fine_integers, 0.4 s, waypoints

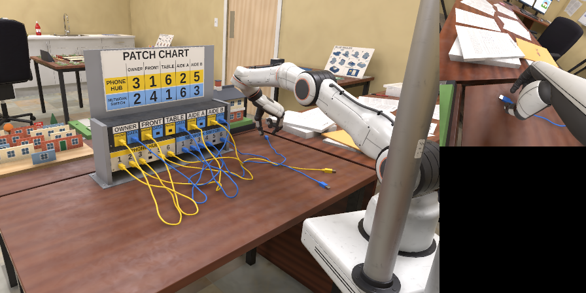R 838 0 38, 19 -4 -98, -19 -98 1, 18, tips 21 39 177, 22 95 178, 9 62 104, -14 57 93, -30 55 84. Base. Camera -485 611 508, 90 -26 -36, -27 -96 2
83813,-23,3788,30890,-2962,3021,1806,2130,3900,17654,2171,9468,17775,907,6204,10428,-1423,5710,9295,-3046,5539,8352,0,0,0

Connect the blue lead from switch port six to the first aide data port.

83831,-274,1780,30862,-3094,3002,1779,2116,3876,17675,2188,9422,17773,915,6167,10291,-1419,5744,9133,-2946,5549,8323,1,1,0
